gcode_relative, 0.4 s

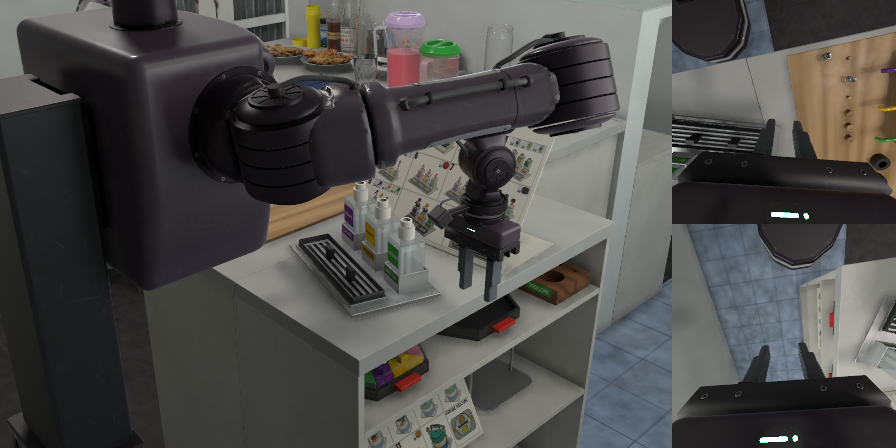R 490 -155 159, 0 0 -100, 4 100 0, 40. L 488 421 135, -2 0 -100, 27 96 0, 25. Base. Camera -379 -820 783, 59 68 -43, 75 -66 -1

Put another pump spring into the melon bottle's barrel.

T2 G91 G1 X-52.5 Y77.3 Z-23.8 A-0.3 B-0.8 C1.0 S24.7
